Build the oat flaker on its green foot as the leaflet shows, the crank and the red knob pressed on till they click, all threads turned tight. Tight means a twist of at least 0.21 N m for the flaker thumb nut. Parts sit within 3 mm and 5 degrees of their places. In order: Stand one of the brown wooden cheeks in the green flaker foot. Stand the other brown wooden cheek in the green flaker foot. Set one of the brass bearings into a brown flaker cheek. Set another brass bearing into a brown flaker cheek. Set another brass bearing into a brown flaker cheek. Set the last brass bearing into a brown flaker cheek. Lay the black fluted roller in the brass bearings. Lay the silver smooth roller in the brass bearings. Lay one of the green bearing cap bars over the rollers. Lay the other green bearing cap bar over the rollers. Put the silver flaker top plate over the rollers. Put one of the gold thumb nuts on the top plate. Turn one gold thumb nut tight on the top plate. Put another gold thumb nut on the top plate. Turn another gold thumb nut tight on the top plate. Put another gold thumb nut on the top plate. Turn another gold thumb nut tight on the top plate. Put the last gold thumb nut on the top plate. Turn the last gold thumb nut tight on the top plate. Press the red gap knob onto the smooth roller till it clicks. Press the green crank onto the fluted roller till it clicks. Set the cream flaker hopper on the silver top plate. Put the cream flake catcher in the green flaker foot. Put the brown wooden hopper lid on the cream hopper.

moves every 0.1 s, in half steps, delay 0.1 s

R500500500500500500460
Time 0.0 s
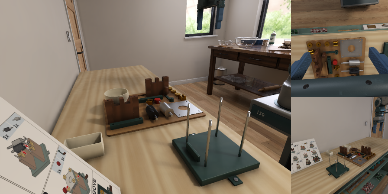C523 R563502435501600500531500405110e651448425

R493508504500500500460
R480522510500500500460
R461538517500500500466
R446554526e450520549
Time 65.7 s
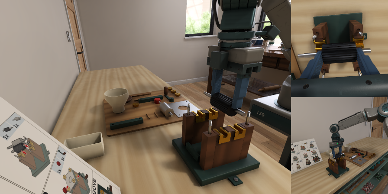C523 R545543341499600501529501404062e595464411

hold
hold
R501512502
R501530502
R501536502
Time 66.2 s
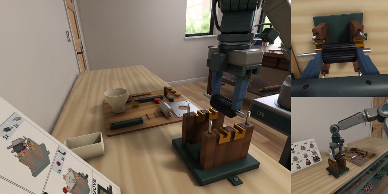C523 R545546341499600501529501404062e594465412

R501528502
R501520502
R501516502
R500516500
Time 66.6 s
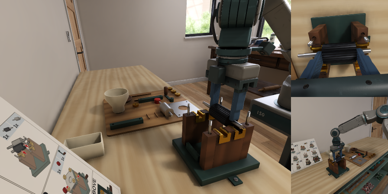C523 R545552341499600501529501404062e592466412

R502516499
hold
R501500502
hold
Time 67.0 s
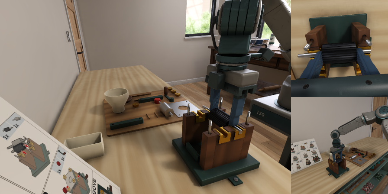C523 R545555341499600501529501404062e591467412

hold
R500500500500500500516
hold
hold
hold
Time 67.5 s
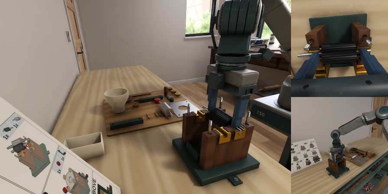C523 R545555341499600501529501404078e591467412

R500498500
R501478502
R499454505500504500500
R491438524499518503500
R481436546498536504500
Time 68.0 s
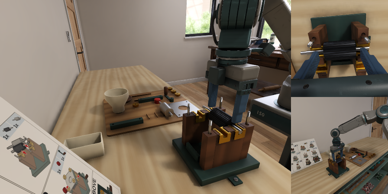C523 R545548342499600501527501404078e595464413

R471448569498556504500
R465466582496570505500e555468514
R466484579495578508500
R471496571494580509500
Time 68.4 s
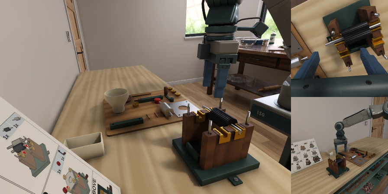C523 R539539357495600499484498401078e606458416

R475508559492578507500
R479518550491578505500
R480522545490578506500
R482522544489578504500
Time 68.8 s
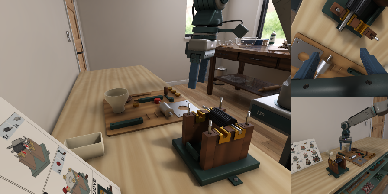C523 R534541369489599498433491427078e611455416

R482520544487578506500
R480522545487578506500e507498508
R482522544486578504500e502502520
R481522546483578503500e501504518
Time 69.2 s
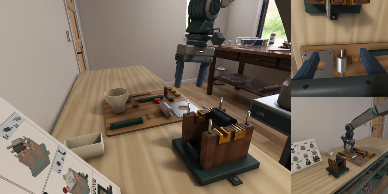C523 R530545378483599496405483476078e612455418

R483522545483578503500e501504521
R484522543481576504500e501504518
R481522542481576504500
R481522542480576502500
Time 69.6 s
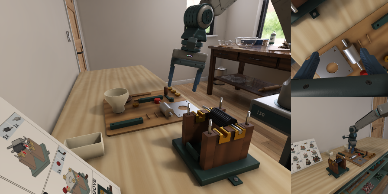C523 R526550388478597494407481533078e613455421

R483520541479576503500
R482522544478576502500
R484520543478574502500
R483520538478568502500
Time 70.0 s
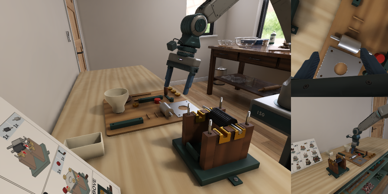C523 R522555397473596493440489579078e612456421

R488516531482554501500
R492510521487536501500e495500491
R495504510494518501500
hold
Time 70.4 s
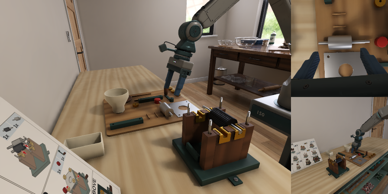C523 R519557402469595491471499596078e611456420

hold
hold
R498516497
R493532497
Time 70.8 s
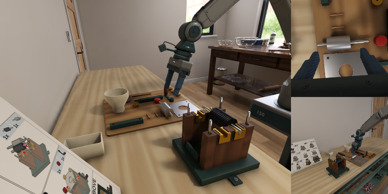C523 R519558402468594492471499596078e611456420

R489548497497498499500
R490538499497498499500
R495518499
R499502498
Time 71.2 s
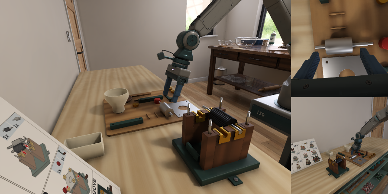C523 R517566402469594490470500596078e606459422

hold
hold
R503492501
R504484500
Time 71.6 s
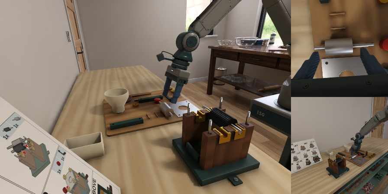C523 R517566402469594490470500596078e606459422

R510466501503500501500
R514450503
R514450503
R509464504
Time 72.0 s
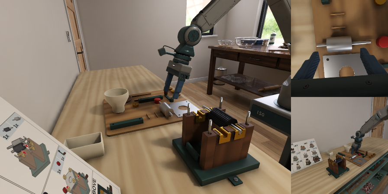C523 R519558402468594491470499596078e612455420

R504484502
hold
hold
R500500500
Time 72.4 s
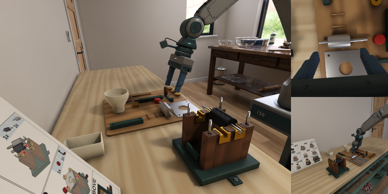C523 R520554402468594491470499596078e614455420

R499502498
R496516498
R489536497e474512499
R484556496497500499500
R484562496
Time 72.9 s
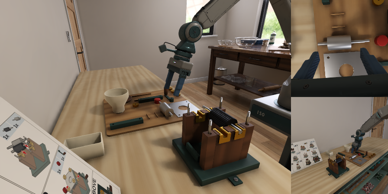C523 R518561402469594491470500595078e609457420

R490542499497500499500
hold
hold
hold
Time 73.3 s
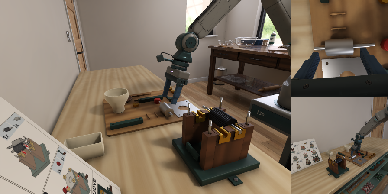C523 R517566402469594489470501595078e605460422

hold
R501490502501500502500
R504478500503500501500
R510460501503500501500
R513448502
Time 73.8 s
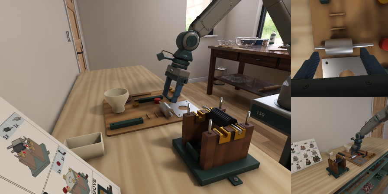C523 R518563402468594491470500595078e608457420

R514452503
R511466503
R505482501
hold
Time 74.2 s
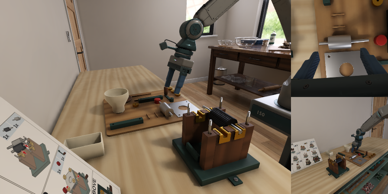C523 R520555402468594491470499595078e614454419

hold
hold
R493518497
R488538496
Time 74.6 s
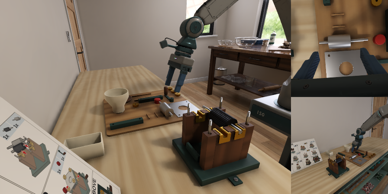C523 R520554402468594491470499595078e613455420

R484556496
R489546497
R496522500
R500504500
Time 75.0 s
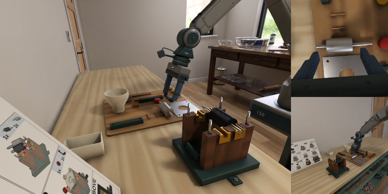C523 R517564402469594491470499595078e607458421

hold
hold
hold
R501494502499500498500
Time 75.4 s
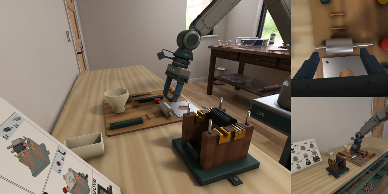C523 R517564402468594491470499595078e607458421

R507474500
R514452503
R514450503
R511464503
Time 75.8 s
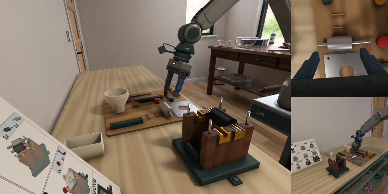C523 R520556402469595490470500595078e612456420

R504484502
hold
R500500500
hold
R500502500
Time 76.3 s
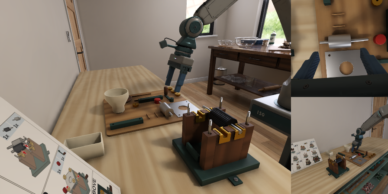C523 R520554402469595490470500595078e613455420

R495518499501502502500
R489536497e475510494
R485554495500500500500
R488546496
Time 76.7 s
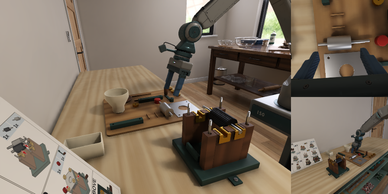C523 R518561402468594491471500596078e609457420

R495524499
hold
hold
hold
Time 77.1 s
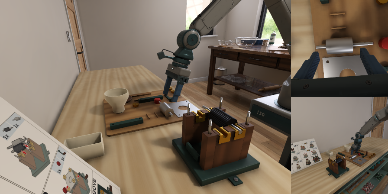C523 R517564402469594491471500596078e607458420

R498500501500498500500
R501494502
R507474503
R514452503
R514450503
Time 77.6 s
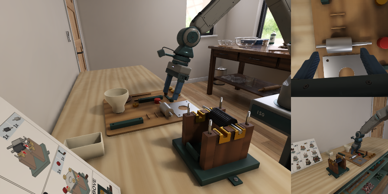C523 R519559402468594491470500595078e610456420

R509466504
R503484501
hold
hold
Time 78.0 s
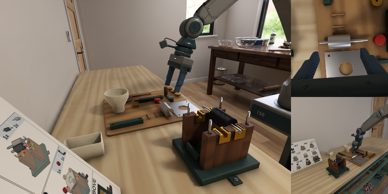C523 R520554402469594490470500595078e614455419

hold
R497518499
R491538496
R484558496
R484562496
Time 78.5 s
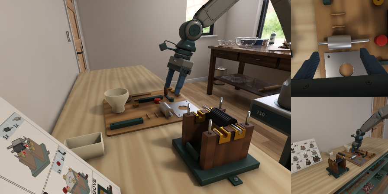C523 R519559402469594491470500595078e609457421

R490540499498500501500
R497514499
hold
hold
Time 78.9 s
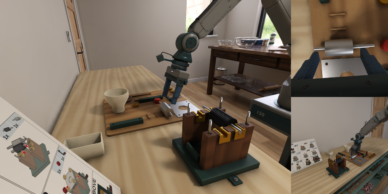C523 R517566402468594490470500595078e605460422

hold
R503490501
R506478499502500499500
R512460500
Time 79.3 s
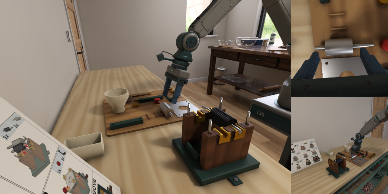C523 R517564402469594490470500595078e607459421

R514448501
R514450503
R509464504
R504482502
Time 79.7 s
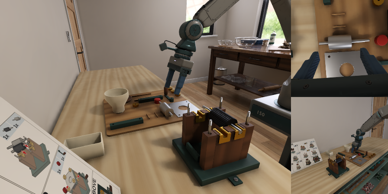C523 R520555402469594490470500595078e613455420

hold
hold
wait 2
R500498500
R500494500501502502500
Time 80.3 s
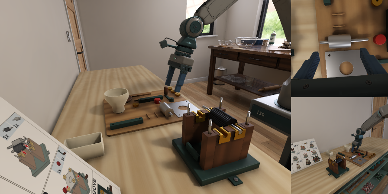C523 R520554402469595490470500595078e614455420

R498488501499502503500
R499484503498500504500
R498480504498500504500
R498476504499500505500
